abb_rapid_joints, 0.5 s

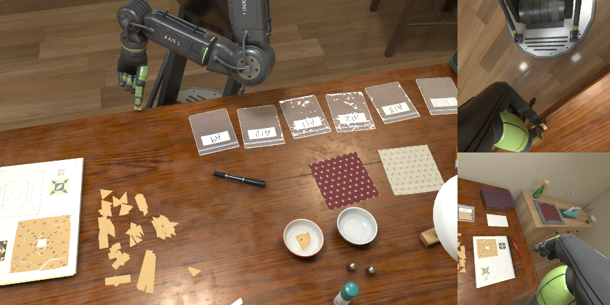R joints 126 5 -85 84 -91 95 -101, 449 73 514, 0 0 -100, 100 0 0, 96, tips 15 -12 123, 21 106 124, 4 106 125, -13 107 122, -28 104 102. L joints 21 27 -74 123 10 -97 -63, 290 89 21, 68 37 -63, 41 52 75, 0, tips 15 -38 124, 17 -51 125, 6 -44 64, -10 -41 58, -22 -41 52. Torso joints 459. Camera 749 675 846, -46 -30 -83, -55 83 0
T_ROB_R: MoveAbsJ [126.2,4.8,-85.3,83.6,-91.3,94.5,-101.3], vmax, fine, tool0;
T_ROB_R: g_MoveTo 96.0;
T_ROB_R: Set_thumb [14.9,-12.0,123.1];
T_ROB_R: Set_index [21.1,105.6,124.2];
T_ROB_R: Set_middle [3.9,106.3,125.3];
T_ROB_R: Set_ring [-12.6,106.7,121.6];
T_ROB_R: Set_little [-28.2,104.3,102.2];
T_ROB_L: MoveAbsJ [20.7,26.5,-74.2,122.9,10.5,-97.0,-63.1], vmax, fine, tool0;
T_ROB_L: g_MoveTo 0.0;
T_ROB_L: Set_thumb [15.1,-38.1,123.7];
T_ROB_L: Set_index [16.9,-51.4,125.4];
T_ROB_L: Set_middle [6.4,-44.4,64.4];
T_ROB_L: Set_ring [-9.8,-40.8,57.9];
T_ROB_L: Set_little [-21.6,-40.8,52.4];
Set_torso [459.2];

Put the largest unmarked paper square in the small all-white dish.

T_ROB_L: MoveAbsJ [20.8,26.5,-74.1,123.1,10.6,-97.3,-63.1], vmax, fine, tool0;
T_ROB_L: Set_thumb [15.1,-41.1,123.7];
T_ROB_L: Set_index [17.9,-44.4,123.4];
T_ROB_L: Set_middle [6.4,-44.4,67.4];
T_ROB_L: Set_ring [-10.2,-41.7,59.1];
T_ROB_L: Set_little [-20.7,-40.8,54.5];
